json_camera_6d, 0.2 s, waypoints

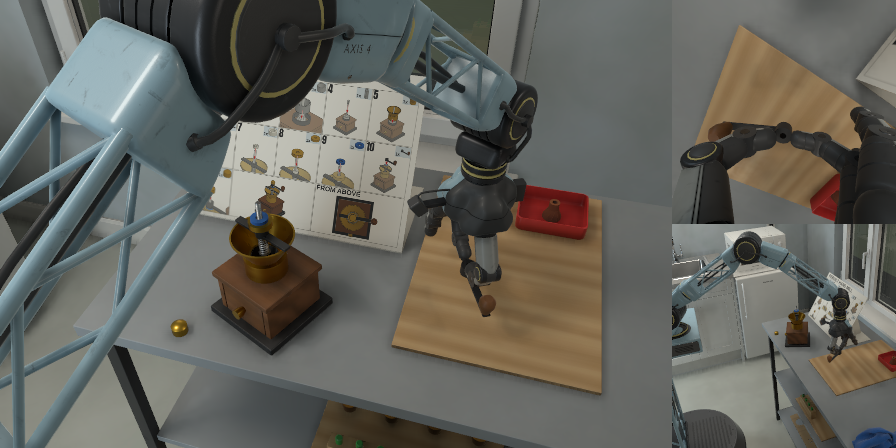R 203 62 965, 3 74 67, -18 -65 74, 16, tips 0 -21 159, 30 95 176, 0 18 160, -30 107 171. Base. Camera 769, -3 -75 -66
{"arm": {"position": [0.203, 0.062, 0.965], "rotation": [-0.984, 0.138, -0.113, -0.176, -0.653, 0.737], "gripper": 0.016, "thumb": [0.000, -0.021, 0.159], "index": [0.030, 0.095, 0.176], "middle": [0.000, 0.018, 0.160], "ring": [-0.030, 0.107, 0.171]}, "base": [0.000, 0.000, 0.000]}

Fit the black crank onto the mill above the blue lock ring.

{"arm": {"position": [0.132, 0.013, 0.919], "rotation": [-0.936, 0.251, -0.246, -0.350, -0.613, 0.708], "gripper": 0.001, "thumb": [0.000, -0.015, 0.155], "index": [0.030, 0.095, 0.176], "middle": [0.000, 0.007, 0.155], "ring": [-0.030, 0.106, 0.172]}, "base": [0.000, 0.000, 0.000]}
